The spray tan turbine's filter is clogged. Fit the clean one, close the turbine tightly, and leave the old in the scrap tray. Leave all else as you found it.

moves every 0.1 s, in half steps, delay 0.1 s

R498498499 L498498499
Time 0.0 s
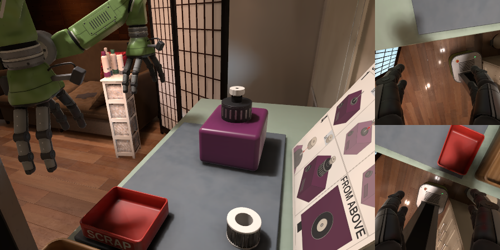C525 R439557355506600507503506400126t518426647i518574647m482574647r482426647e365525338 L465558455502600497449499414126t518574647i518426647m482426647r482574647e395524436

B504500500
B515500500
B524500500
R508504497 B526500500
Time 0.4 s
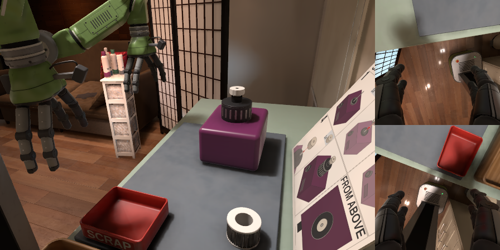C525 R442557354507600506503506400126t518426647i518574647m482574647r482426647e368525337 L468557454503600497449499414126t518574647i518426647m482426647r482574647e398524435

B517500500
hold
hold
hold
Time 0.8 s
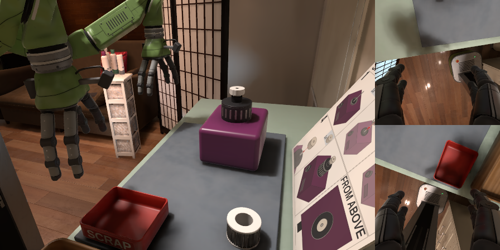C525 R451558351505600507503507400126t518426647i518574647m482574647r482426647e375525335 L477558451501600498449498414126t518574647i518426647m482426647r482574647e405524433

hold
L503502497
hold
hold
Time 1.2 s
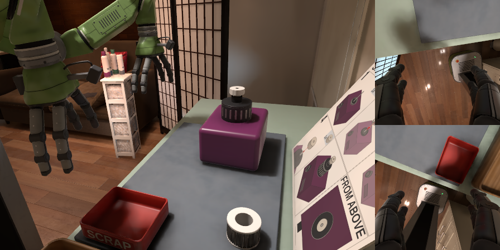C525 R448557352507600507503506400126t518426647i518574647m482574647r482426647e375525336 L474557452502600497449499414126t518574647i518426647m482426647r482574647e405524433

hold
hold
hold
R511492509501498494500t500505500i500495500m500495500r500505500 L504494491502528486500t500494500i500506500m500506500r500494500
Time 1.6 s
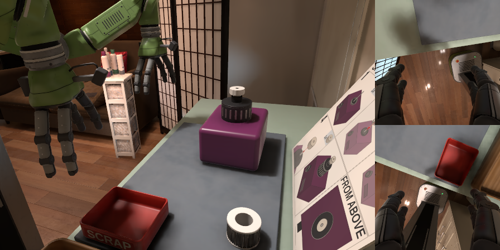C525 R449557352506600507503506400126t518426647i518574647m482574647r482426647e375525336 L475558452502600497449499414126t518574647i518426647m482426647r482574647e405524433

R534488522501498487500t500511500i500489500m500489500r500511500 L517490481506558472500t500489500i500511500m500511500r500489500
R553484533500498480500t500511500i500489500m500489500r500511500 L527488475510576469500t500489500i500512500m500512500r500488500
R565478540501496474500t500509499i500490499m500490499r500510499e533514515 L530486472516586470500t500491500i500511500m500511500r500489500e493516497
R571474547502494472500t500500501i500495501m500495501r500505501 L530484472523590469500t500494500i500511500m500511500r500489500
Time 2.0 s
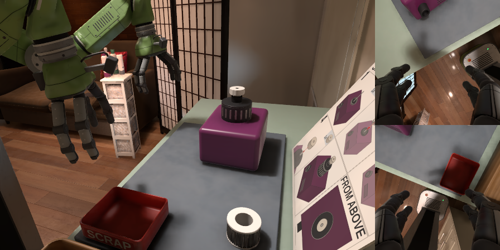C525 R458555357517598507505506400108t518438647i518562647m482562647r482438647e379527337 L480556448520598498418515446108t518562647i518438647m482438647r482562647e402530432

R572472550502494470500t500512502i500477502m500477502r500523502 L528484471527590468500t500495500i500511500m500511500r500489500
R574470551501496468500t500499500i500499500m500499500r500501500 L528482471531590470500t500495500i500511500m500511500r500489500
R574472551501496468500t500500498 L530482472534588474500t500493500i500511500m500511500r500489500
R575472552501496468500t500497498 L530484472539584476500t500492500i500511500m500511500r500489500
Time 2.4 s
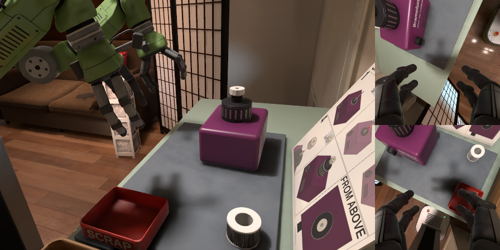C525 R475549368537593508510504401093t518442648i518551648m482551648r482449648e388530341 L487552441540592498410540516087t518555647i518452647m482452647r482548647e398534430

R576472550500496467500 L530484472544582476500t500491500i500512500m500512500r500488500
R567476546501496470500 L531484470547582478500t500491500i500511500m500511500r500489500e486498496
R557478539501496474500 L529484469548580480500t500491500i500505500m500505500r500495500e493494497
R540482527500496480500 L529484469551578484500t500492500i500504500m500504500r500496500
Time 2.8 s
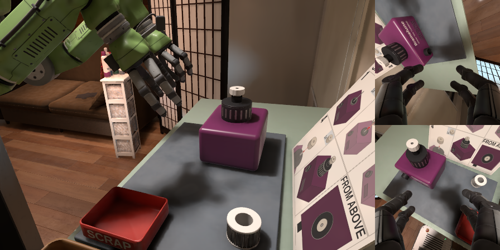C525 R492544379555583509514501401100t518442646i518557647m482557647r482443647e396531347 L495549435554584498447535577062t518543647i518465647m482465647r482535647e396535429

R525488518500498485500 L530482472554578487500t500494500i500501500m500501500r500499500
R512494508 L531482470555576490500t500492499i500515497m500515497r500485497
L531482470557576491500t500498500i500501500m500501500r500499500
L531482470558576493500t500496499i500503499m500503499r500497499
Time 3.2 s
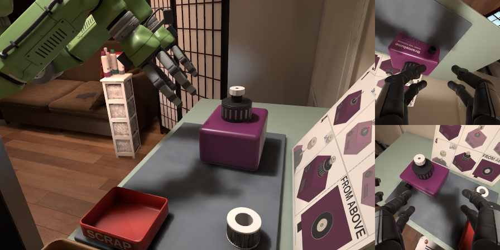C525 R498541383562578509515500401100t518442646i518557647m482557647r482443647e399532349 L503545429560580498504499600044t518534647i518473646m482473646r482527646e398534429

L531482470556574497500t500499500i500494501m500494501r500506501
L533482471557574500500
L533482471558576502500
L533482471557578506500
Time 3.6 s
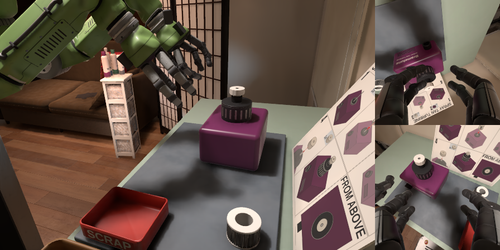C525 R498541383562578509515500401100t518442646i518557647m482557647r482443647e399532349 L511542422560580498556459572047t518532646i518469647m482469647r482531647e405530428

L533480471555578509500
Re500498500 L533480471552578512500e565472488
L532480468551580514500e568472485
Re498498499 L534480469548582515500e566458484
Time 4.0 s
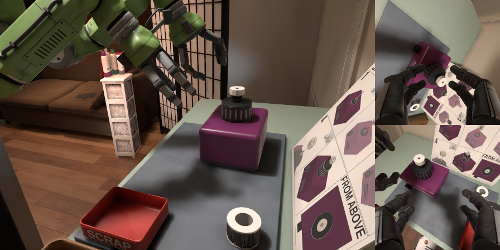C525 R498542383562578509515500401100t518442646i518557647m482557647r482443647e398532349 L518538416552585498585448508048t518532646i518468647m482468647r482532647e417523426

Re500502500 L533480471545584518500e568452485
L533482471541586521500
L535480472538588522500
L533480471531588523500
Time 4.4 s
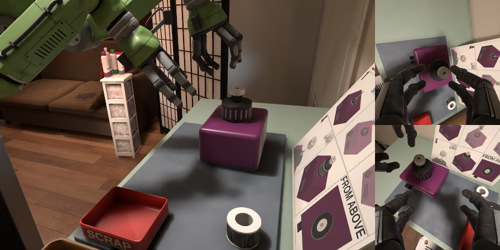C525 R498541383562578509515500401100t518442646i518557647m482557647r482443647e398532349 L526535410537593499574470439048t518532646i518468647m482468647r482532647e432512422

L530484472526584525500
L524492480519574526500
L517500486511558529500e569450487
L511512490505532528500e570468490
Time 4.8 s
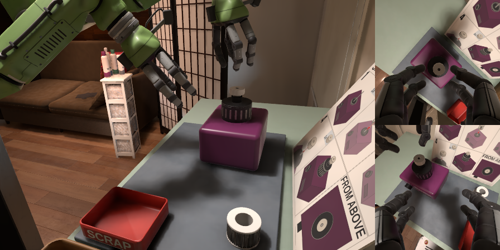C525 R498541382562578509515500401100t518442646i518557647m482557647r482443647e398532349 L532533405517599500529495404048t518532646i518468647m482468647r482532647e447495419

L510518493501512527500e561474492
L503512497500502515500e537484497
hold
hold
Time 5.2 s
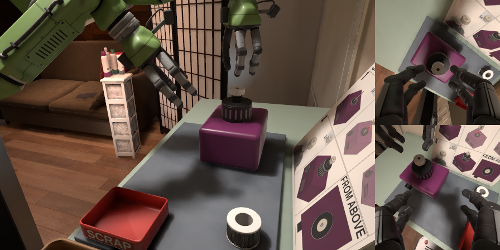C525 R498542383562578509515500401100t518442646i518557647m482557647r482443647e398532349 L534536403500600500520500402048t518532646i518468647m482468647r482532647e459489417

L494496499
L494498499500500500500
L496498498
hold
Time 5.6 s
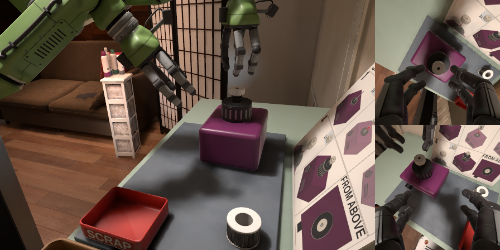C525 R498541383562578509515500401100t518442646i518557647m482557647r482443647e398532349 L533536404500600500520500402048t518532646i518468647m482468647r482532647e459490417

R497498497
hold
R496498498
hold
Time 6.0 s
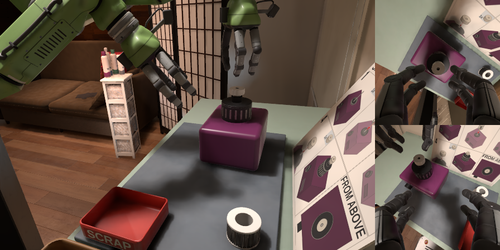C525 R498541382562578509515500401100t518442646i518557647m482557647r482443647e398532349 L534536404500600500520500402048t518532646i518468647m482468647r482532647e459489417

hold
L496512498500520500500t500495500i500505500m500505500r500495500e501514498
Re506502501 L495526496500542500500e501524498
L494536495500554500500t500495500i500505500m500505500r500495500
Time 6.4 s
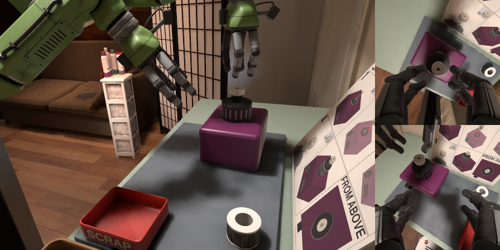C525 R498542382562578509515500401100t518442646i518557647m482557647r482443647e398532349 L533538403500600500510500400043t518530646i518470647m482470647r482530647e459491417

L494536495500558500500t500495500i500505500m500505500r500495500
L493540497500560500500t500495500i500505500m500505500r500495500
L495538498501558498500t500495500i500505500m500505500r500495500
L495532498501548498500t500495500i500505500m500505500r500495500e500506500
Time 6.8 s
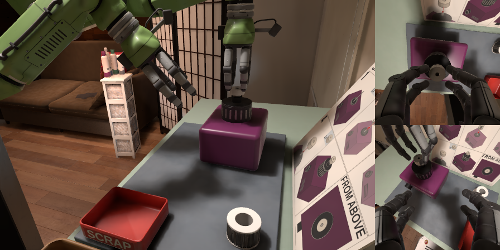C525 R498541382562578509515500401100t518442646i518557647m482557647r482443647e398532349 L533547403500600500466500406031t518523646i518476647m482476647r482524647e458495417

L496520498500534500500t500495500i500505500m500505500r500495500e502500501
L498508499500518500500t500495500i500505500m500505500r500495500e504500502
Lt500495500i500505500m500505500r500495500e504502502
Lt500495500i500499500m500505500r500495500
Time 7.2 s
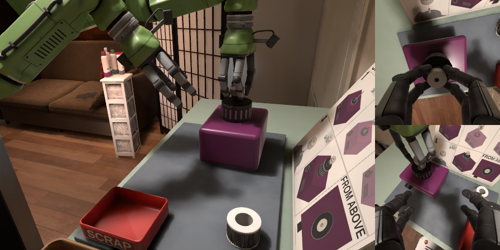C525 R498542382562578509515500401100t518442646i518557647m482557647r482443647e398532349 L533551403500600500446500416019t518517647i518481647m482482647r482518647e457496417

Lt500501500i500499500m500500499r500495500
Lt500499499i500503499m500502499r500499499
L496500500t500489496i500517494m500516494r500487494
Lt500482492i500526488m500526488r500476488
Lt500482492i500525488m500526488r500476488
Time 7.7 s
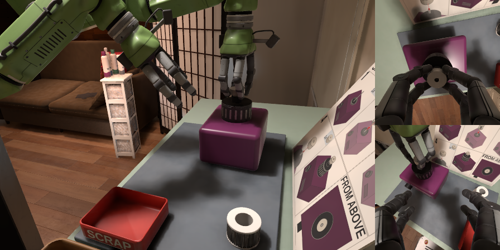C525 R498541382562578509515500401100t518442646i518557647m482557647r482443647e398532349 L533551403500600500446500416016t519515646i518483646m482483646r482514646e457496417

Lr500478489
L496496498500492500500i500524489
L496496498500454500500t499483492m500525488r500478489
L496496498501412498500t499482492i500525488r500477489
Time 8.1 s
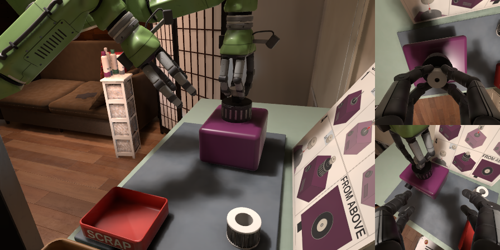C525 R498541382562578509515500401100t518442646i518557647m482557647r482443647e398532349 L533551403500600500448500414012t519514646i518485646m482486646r482512645e457496417

L496496498501394498500t499481491i500527487m500527486r500475487
L496496498500392500500t499478489i500530484m500530484r500472485
L496496498500390500500t499477488i500532482m500533482r500471483
L496496500500390500500
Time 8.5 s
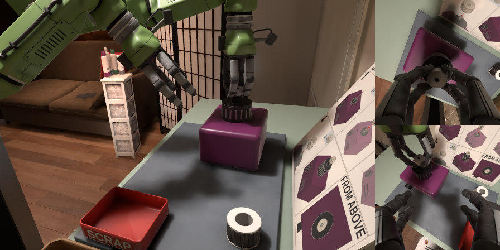C525 R498541382562578509515500401100t518442646i518557647m482557647r482443647e398532349 L533551403500600500519500402012t519513646i518485646m482486646r482511645e457500417

L496496500500390500500m500532482
L496496500500390500500
L496496500500392500500
L496496500500392500500
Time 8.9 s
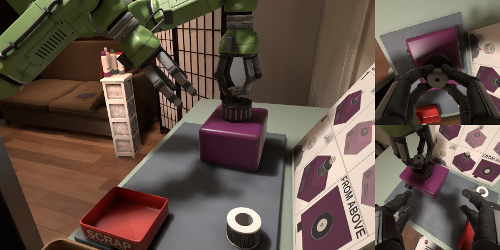C525 R498542382562578509515500401100t518442646i518557647m482557647r482443647e398532349 L533551403500600500586500449011t520513646i518486645m482487645r482511645e458505417

L496496500502390501500
L494496499502390501500
L494496499500390500500
L494496499500390500500
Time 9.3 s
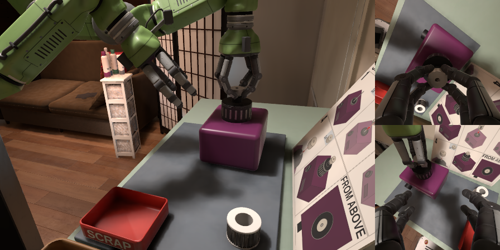C525 R498542382562578509515500401100t518442646i518557647m482557647r482443647e398532349 L533551403500600500596500529011t520514646i518486645m482487645r482512645e459509416

L494496499500392500500
L494496499500392500500
L494496499500390500500
L492496499500390500500e506504501
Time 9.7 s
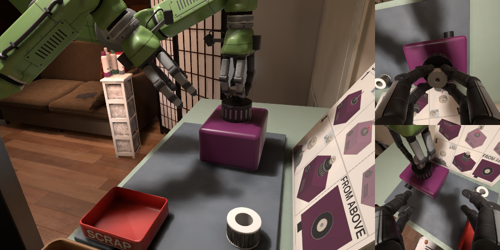C525 R498542382562578509515500401100t518442646i518557647m482557647r482443647e398532349 L533551403500600500543500590011t520513646i518486645m482487645r482511645e460512416

L492496499500392500500e504498500
L492496499500392500500e504498502
L493496497500392500500i501531483m501532482r501471484e503498497
L493496497500390500500e503498499
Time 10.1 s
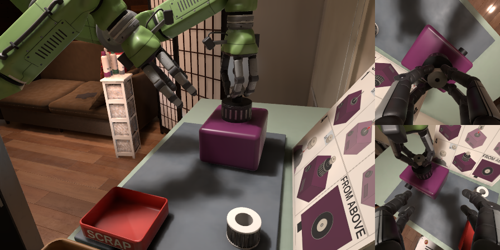C525 R498542382562578509515500401100t518442646i518557647m482557647r482443647e398532349 L533551403500600500462500593011t520513646i518486645m482486646r482511645e460513416

L493496497498390499500e502498501
L495496498498392499500t498477488i501532483m501532482r501471484e502498501
L495496498500392500500i501532483m501532482r501471484
L495496498500392500500i501532483m501532482r501471484e505502498
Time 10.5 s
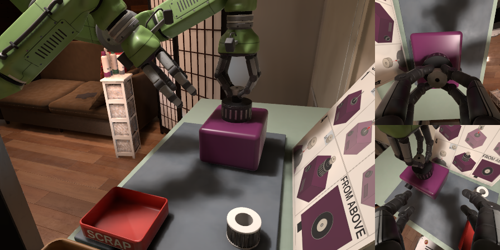C525 R498541383562578509515500401100t518442646i518557647m482557647r482443647e398532349 L533551403500600500406500534011t520513646i518486646m482487646r482511645e460513416

L495496496500392500500i501532482m501532481r501471484
L495496498500390500500i501532482m501532481r501471484
L495496498500390500500i501532482m501532481r501471484
L496496498501398498500i502532482m501532481r502472484
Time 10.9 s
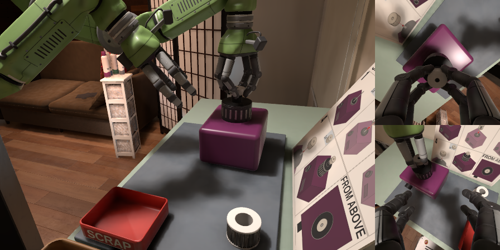C525 R498541382562578509515500401100t518442646i518557647m482557647r482443647e398532349 L533551403500600500411500453011t519513646i518486646m482486646r482511645e461514416

L496496498501438498500i502532482m502532481r502472484
Li502532483m502532482r502472485
L496496498500498500500i502532482m502532481r502472484
Li502532482m502532481r502472484
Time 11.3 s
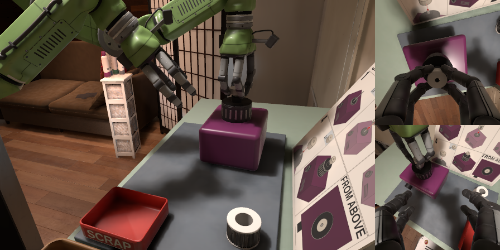C525 R498541382562578509515500401100t518442646i518557647m482557647r482443647e398532349 L533551403500600500444500417011t519513646i518486646m482486646r482511645e461516416

Li502532482m502532481r502472484
Li502532483m502532482r502472485
Lt499488495i501517493m501517493r501485494
Lt500501500i500501500m500501500r500499500
Li500499500m500499500r500501500
Lt500501500m500499500
Lt500501499i500499499m500499499r500501499
Lt500502499i500498499m500498499r500502499
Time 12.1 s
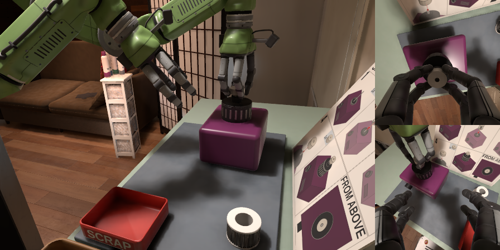C525 R498541382562578509515500401100t518442646i518557647m482557647r482443647e398532349 L533551403500600500444500417016t520516646i518483646m482484646r482514646e462515416

Lt499508500i500492500m500492500r500510500
Lt499509501i500491501m500491501r500512501
Lt499506501i500494501
Li500498501m500498501r500503501
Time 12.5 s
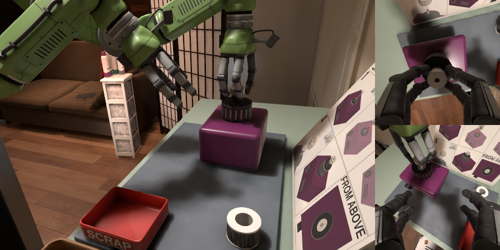C525 R498541382562578509515500401100t518442646i518557647m482557647r482443647e398532349 L533551403500600500443500418032t519524646i518476646m482476646r482523646e462515416

L496498500500526500500
L496498500500570500500i500501500m500501500
L496498500500602500500
L498496499500612500500
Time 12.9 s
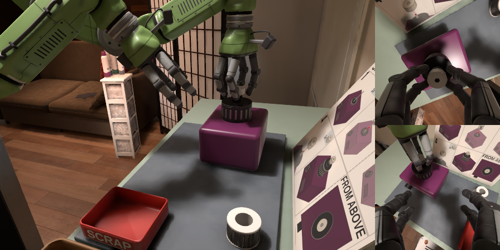C525 R498541382562578509515500401100t518442646i518557647m482557647r482443647e398532349 L533551403500600500418500442034t518525646i518475647m482475647r482525647e461515416

L498498499500614500500
L498496499500614500500
L496498500500612500500
L496498500500612500500
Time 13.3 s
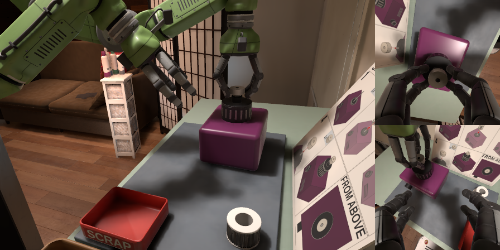C525 R498541382562578509515500401100t518442646i518557647m482557647r482443647e398532349 L533551403500600500403500525033t518525646i518475647m482476647r482525647e461512416

L496496498500612500500
L496496498500614500500
L496498498501614498500
L496498498501612498500
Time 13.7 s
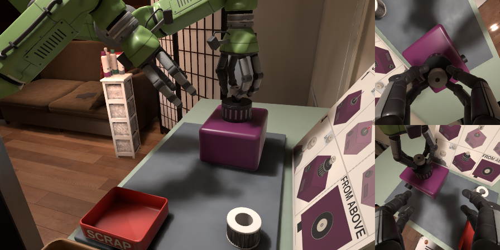C525 R498541382562578509515500401100t518442646i518557647m482557647r482443647e398532349 L533551403500600500456500590033t518525646i518475647m482476647r482525647e460510416

L496498498500612500500
L496498500502612501500
L496498500502612501500
L496496498500614500500
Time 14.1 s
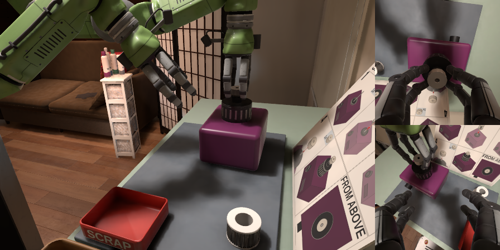C525 R498541382562578509515500401100t518442646i518557647m482557647r482443647e398532349 L533551403500600500539500592033t518525646i518475647m482476647r482525647e459507416

L498496499500614500500
L498498499500612500500
L496498498500612500500
L496498498500612500500
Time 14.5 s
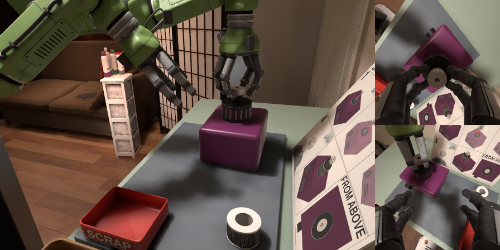C525 R498541382562578509515500401100t518442646i518557647m482557647r482443647e398532349 L533551403500600500596500529033t518525646i518475647m482476647r482525647e458502417

L496498498500612500500
L496498500501614498500
L496498498498614499500e498494499
L496498498500612500500
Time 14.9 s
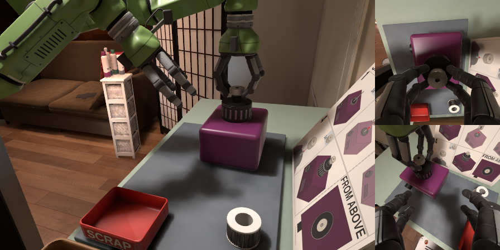C525 R498541382562578509515500401100t518442646i518557647m482557647r482443647e398532349 L533551403500600500584500446033t518525646i518475647m482476647r482525647e457498417

Re502498501 L498496499500612500500e503500499
L498496499500612500500e503504499
L496498500500612500500e503502499
L496498500500614500500e501500498
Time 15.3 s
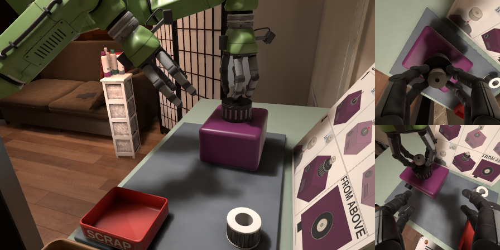C525 R498541382562578509515500401100t518442646i518557647m482557647r482443647e398532349 L533551403500600500514500401033t518525646i518475647m482476647r482525647e458498417

L496500498500614500500
L496498498500614500500e501490498
L496496498500588500500
L498498499500542500500
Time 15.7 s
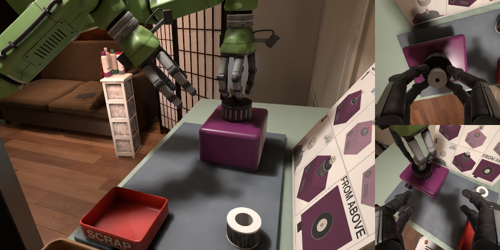C525 R498541382562578509515500401100t518442646i518557647m482557647r482443647e398532349 L533551403500600500436500424033t518525646i518475647m482476647r482525647e457497417

L498498499
hold
hold
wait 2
L494496499
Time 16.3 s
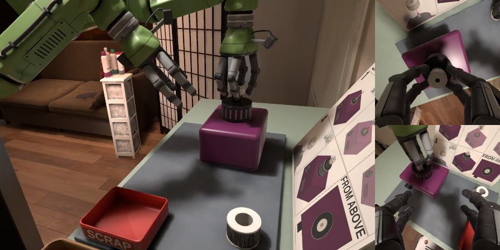C525 R498541382562578509515500401100t518442646i518557647m482557647r482443647e398532349 L533551403500600500428500430033t518525646i518475647m482476647r482525647e457496417

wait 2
L496498498
hold
Lt500498500i500503500m500504500r500497500
Lt500495500i500506500m500506500r500495500
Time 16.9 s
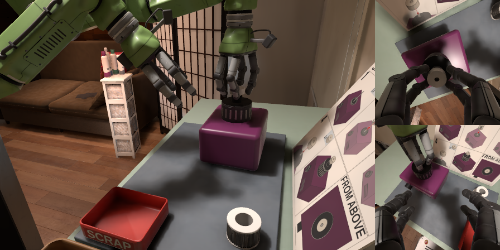C525 R498541382562578509515500401100t518442646i518557647m482557647r482443647e398532349 L533550403500600500428500430033t518525646i518475647m482476647r482525647e457496417

Lm500506500r500495500
Lt500495500i500506500m500506500r500495500
Lt500495500i500506500m500506500r500495500
Lt500495500i500506500m500506500r500495500
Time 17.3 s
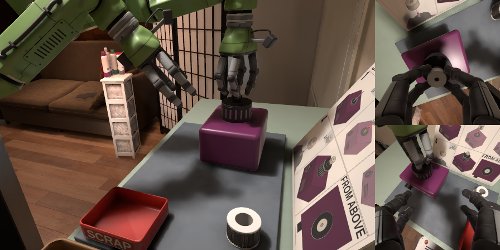C525 R498541382562578509515500401100t518442646i518557647m482557647r482443647e398532349 L533550403500600500428500430022t518520646i518481647m482482647r482519647e457496417

Lt500495500i500500499m500501499r500495500
Lt500501500r500495500
Lt500497498i500508497m500508497r500495498
Lt500490496i500519493m500518493r500487494
Lt500487495i500522492m500521492r500484493
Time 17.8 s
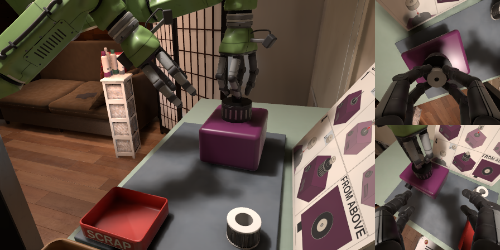C525 R498541382562578509515500401100t518442646i518557647m482557647r482443647e398532349 L533550403500600500428500430018t518516646i518482647m482484647r482514647e457496417

Li500521491m500520491r500483492
L495496498500492500500i500519493m500518493r500484493
L495496498500452500500m500517493
L495496498500410500500i500520492m500519492r500483492
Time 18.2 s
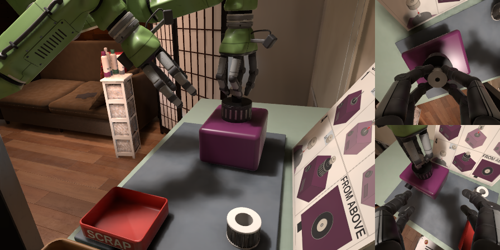C525 R498541382562578509515500401100t518442646i518557647m482557647r482443647e398532349 L533551403500600500430500429013t519514646i518485646m482487646r482513646e457497417

L495496498500390500500t500487494i500522490m500521490r500481491
L496496498501384498500t500485494i500524489m500523489r500478490
L496496498501386498500t499484493i500525488m500524488r500477489
L496496498500386500500
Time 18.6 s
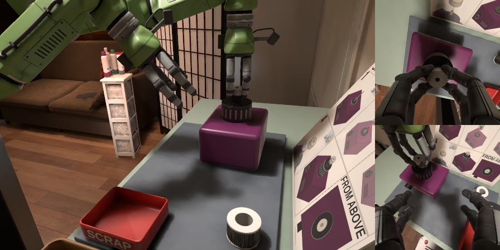C525 R498541382562578509515500401100t518442646i518557647m482557647r482443647e398532349 L533550403500600500499500400012t519514646i518486646m482488646r482513646e457501417

L496496498500386500500m500523489
L496496498500386500500
L496496498500388500500
L496496498500388500500
